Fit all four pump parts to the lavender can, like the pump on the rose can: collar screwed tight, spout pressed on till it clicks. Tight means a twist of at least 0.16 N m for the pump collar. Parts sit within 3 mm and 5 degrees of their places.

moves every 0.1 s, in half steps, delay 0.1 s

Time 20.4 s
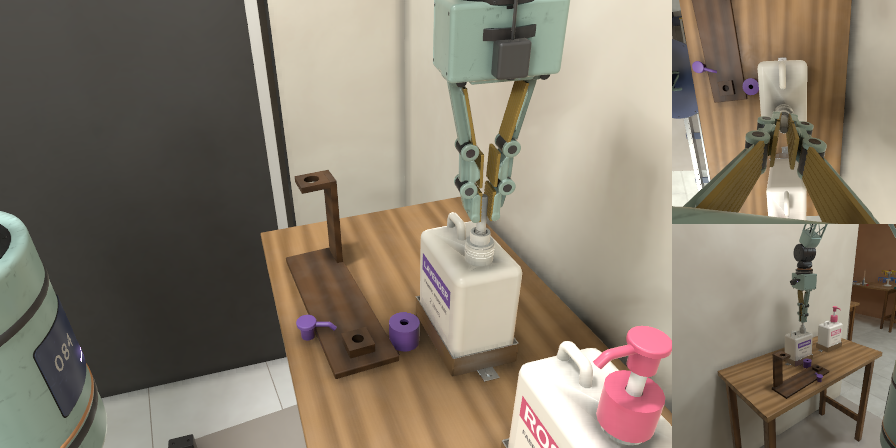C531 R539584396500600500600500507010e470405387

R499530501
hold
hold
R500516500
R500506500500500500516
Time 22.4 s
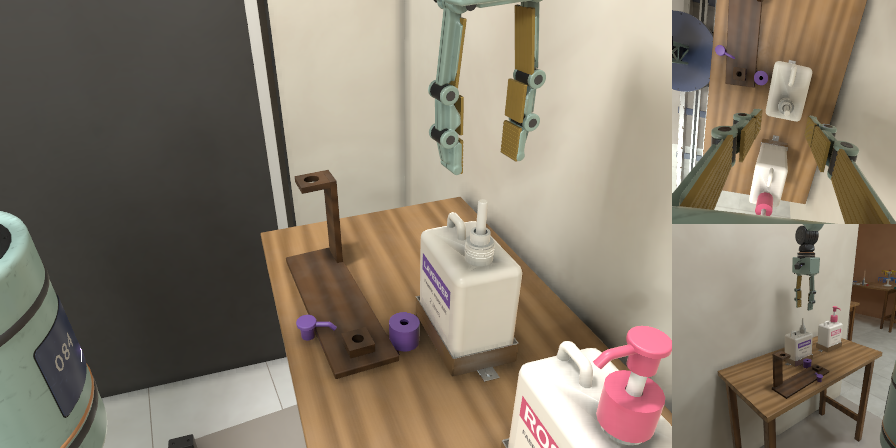C531 R537561394501600500593499538071e451393383

R461522471500462503500
R463544476499464501500
R466550481499464501500
R470552485499462501500
R474554487499462501500
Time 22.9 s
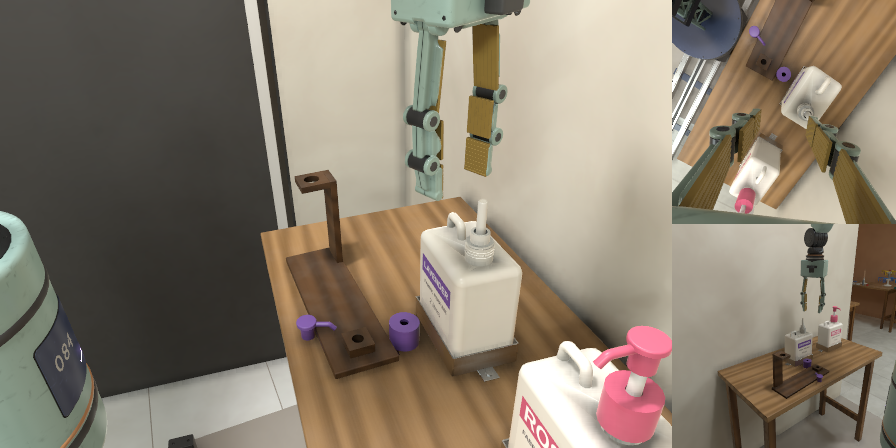C531 R527569388501600500573499568071e453393380

R474556489500464500500
R476558491500464500500
R477560495500464500500
R479560499499462501500
R480560503500462500500
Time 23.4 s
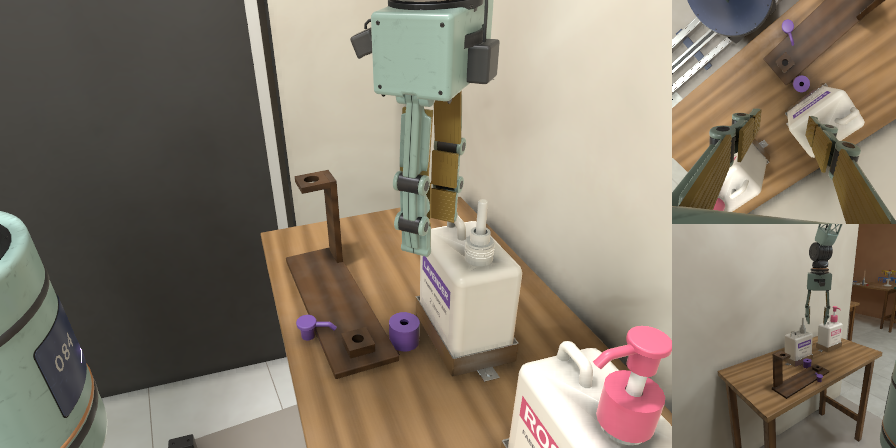C531 R520585386500600500545500589071e462399380

R482558508500464500500
R485558510499464499500
R488562516500464500500
R487572526500474500500
R488580539500486500500
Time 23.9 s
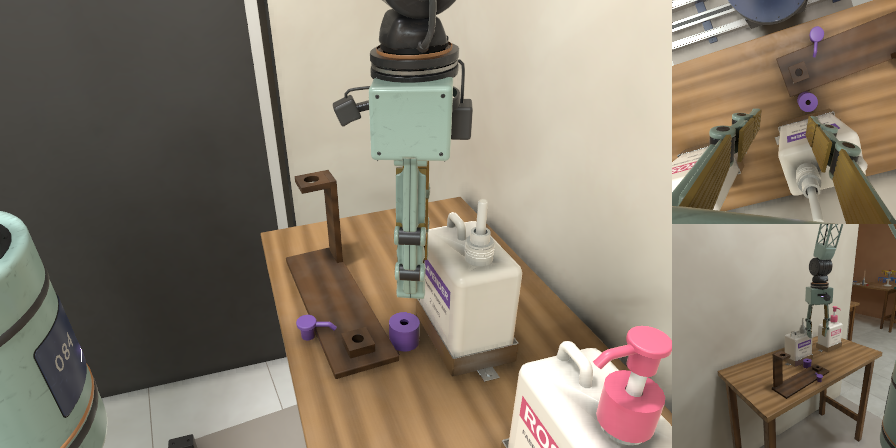C531 R516601389500600500513500599071e475409385

R493580551500494500500
R497570552
R501550545
R502530532
R500512517
